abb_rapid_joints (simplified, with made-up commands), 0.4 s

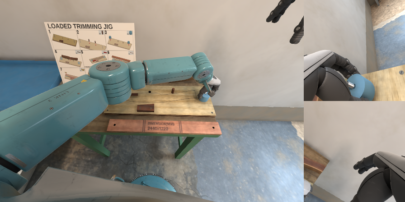R joints 124 53 -80 101 81 -91 48, 547 -262 355, 0 0 -100, 100 0 0, 96, tips 15 -12 123, 24 105 124, 6 106 125. L joints 86 -12 -87 53 64 -50 18, 561 -182 43, 0 -1 -100, -62 79 0, 43, tips 15 -16 124, 24 -73 125, 6 -74 125. Torso joints 234. Base. Camera 170 12 488, 57 10 -82, 17 -99 0
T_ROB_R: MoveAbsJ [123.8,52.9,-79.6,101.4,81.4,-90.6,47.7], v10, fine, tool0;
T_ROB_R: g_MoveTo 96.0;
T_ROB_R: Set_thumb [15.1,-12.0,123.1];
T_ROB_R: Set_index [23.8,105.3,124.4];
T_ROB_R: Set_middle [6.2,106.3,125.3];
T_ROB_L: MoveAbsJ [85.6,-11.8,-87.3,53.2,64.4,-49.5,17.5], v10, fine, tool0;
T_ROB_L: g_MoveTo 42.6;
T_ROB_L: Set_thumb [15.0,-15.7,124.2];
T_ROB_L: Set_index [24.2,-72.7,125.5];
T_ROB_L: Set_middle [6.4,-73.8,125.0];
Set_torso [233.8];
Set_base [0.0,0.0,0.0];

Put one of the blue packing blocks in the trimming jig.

T_ROB_R: Set_thumb [15.0,-12.0,123.1];
T_ROB_R: Set_index [23.9,105.4,124.3];
T_ROB_L: MoveAbsJ [85.0,-12.0,-87.4,52.5,64.0,-49.0,17.2], v20, fine, tool0;
T_ROB_L: g_MoveTo 28.0;
T_ROB_L: Set_thumb [15.5,-24.2,123.2];
T_ROB_L: Set_index [23.7,-68.3,124.5];
T_ROB_L: Set_middle [6.4,-70.4,124.0];
Set_base [0.0,0.1,0.0];
